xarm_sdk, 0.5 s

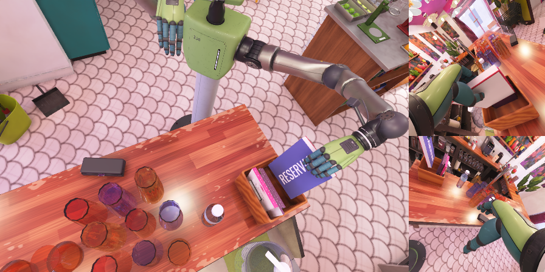R 391 0 415, 0 0 -100, 89 45 0, 96, tips 15 -12 123, 21 106 124, 4 106 125, -13 107 122, -28 104 102. L 523 535 300, 25 -20 -95, -74 59 -32, 16, tips 16 -29 125, 22 -60 126, 4 -60 125, -13 -59 121, -28 -67 109. Camera 907 285 923, -44 -11 -89, -43 89 11
right.set_servo_cartesian([391.3, -0.1, 414.8, 180.0, -0.1, 116.6])
right.set_gripper_position(850)
right.move_thumb(14.9, -12.0, 123.1)
right.move_index(21.1, 105.6, 124.2)
right.move_middle(3.9, 106.3, 125.3)
right.move_ring(-12.6, 106.7, 121.6)
right.move_little(-28.1, 104.3, 102.2)
left.set_servo_cartesian([523.3, 535.3, 300.2, -161.3, 0.1, -128.2])
left.set_gripper_position(143)
left.move_thumb(16.2, -28.5, 124.6)
left.move_index(22.4, -59.5, 126.3)
left.move_middle(3.8, -59.8, 125.0)
left.move_ring(-12.9, -59.4, 121.4)
left.move_little(-27.8, -67.1, 109.1)

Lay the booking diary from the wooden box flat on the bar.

right.set_servo_cartesian([390.9, -0.2, 414.9, 180.0, -0.1, 116.6])
left.set_servo_cartesian([466.7, 450.4, 309.6, -147.8, 0.3, -128.0])
left.set_gripper_position(11)
left.move_thumb(18.1, -59.7, 111.8)
left.move_index(20.1, -39.7, 118.2)
left.move_middle(4.2, -53.1, 122.1)
left.move_ring(-12.5, -55.5, 119.9)
left.move_little(-27.8, -63.7, 109.1)
